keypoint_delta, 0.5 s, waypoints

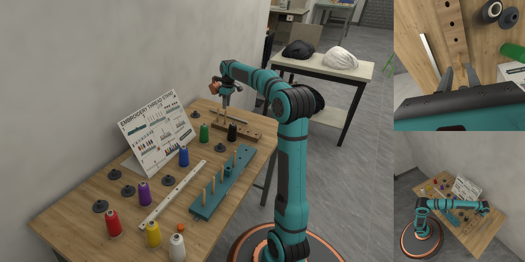R 174 724 1316, 0 100 0, -54 0 -84, 31. Base. Camera 883, 0 57 82, 100 -1 0

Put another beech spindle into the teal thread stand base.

R501548499500501501500501501 B500500500
